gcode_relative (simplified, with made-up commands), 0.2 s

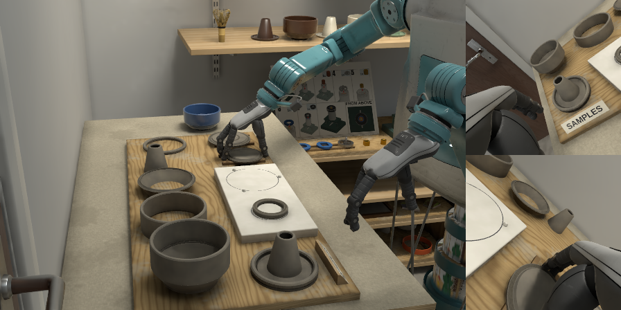R 398 -385 31, 1 0 -100, 98 -20 1, 92, tips 15 -6 125, 21 101 126, 4 101 126. L 397 152 138, -5 0 -100, -100 0 5, 96, tips 15 12 123, 21 -106 124, 4 -106 125. Camera 917 758 555, -36 -85 -39, -92 39 1

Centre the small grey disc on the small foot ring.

T1 G91 G1 X0.0 Y0.0 Z0.0 A0.0 B0.0 C0.0 S75.7
T1 M100 (thumb) 0.0 1.5 0.0
T1 M100 (index) 0.0 -1.2 0.1
T1 M100 (middle) 0.3 -1.1 -0.4
